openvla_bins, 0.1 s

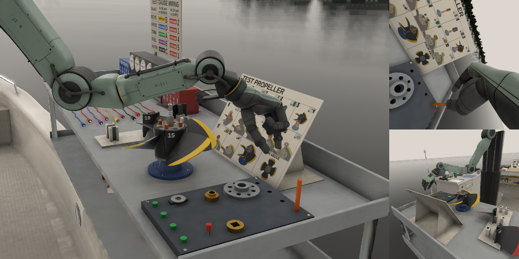R 200 39 1106, 32 95 -5, 80 -24 55, 11, tips 20 35 148, 20 78 150, 8 52 90, -13 48 80. Base. Camera 1466, 1 -94 -33

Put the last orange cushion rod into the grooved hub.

140 135 120 127 136 131 24 128 128 128 128 128 128 128 128 128 128 128 128 128 128 128
